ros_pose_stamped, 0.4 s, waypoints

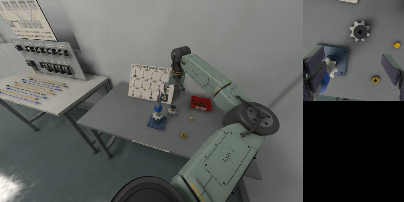R 768 -187 218, 13 -3 -99, -22 -97 -1, 89. Base. Camera 241 -6 603, 76 -5 -65, -7 -100 0
pose: {position: {x: 0.7679, y: -0.1867, z: 0.2178}, orientation: {x: 0.991, y: -0.112, z: 0.068, w: 0.005}}
gripper: {position: 0.0890}
base: {forward: 0.0000, left: 0.0000, turn_left: 0.000}

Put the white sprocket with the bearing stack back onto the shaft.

pose: {position: {x: 0.7971, y: -0.2132, z: 0.0602}, orientation: {x: 0.996, y: -0.090, z: 0.002, w: 0.000}}
base: {forward: 0.0001, left: 0.0000, turn_left: 0.000}
